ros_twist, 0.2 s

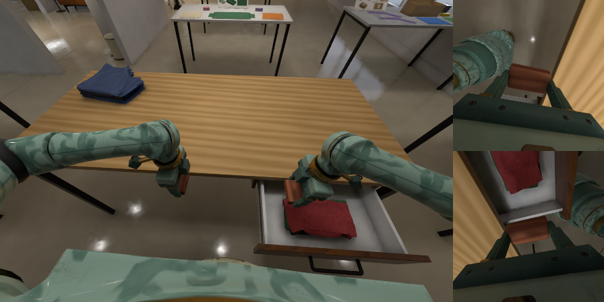R 347 -188 941, 0 19 -98, -100 -1 0, 74. L 347 174 942, 0 -1 -100, 100 0 0, 74. Base. Camera 122 7 1421, 60 5 -80, 8 -100 0

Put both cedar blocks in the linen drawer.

right_twist: {linear: {x: 0.000, y: 0.000, z: 0.000}, angular: {x: 0.00, y: 0.00, z: 0.00}}
right_gripper: {position: 0.064}
left_twist: {linear: {x: 0.000, y: 0.000, z: 0.000}, angular: {x: 0.00, y: 0.00, z: 0.00}}
left_gripper: {position: 0.064}
cmd_vel: {linear: {x: -0.017, y: -0.199}, angular: {z: 0.00}}
